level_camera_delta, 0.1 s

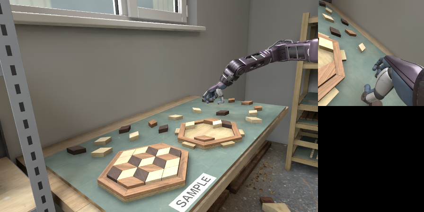R 251 277 998, -7 99 -14, -85 1 53, 26, tips 13 12 90, 13 67 91, 5 36 62, -8 34 53, -18 33 49. Base. Camera 359, -1 26 97, 100 5 0

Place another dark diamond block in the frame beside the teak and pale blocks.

R508500564496520504500t500500500i500500500m500501499r500500501l500501500 B500500500
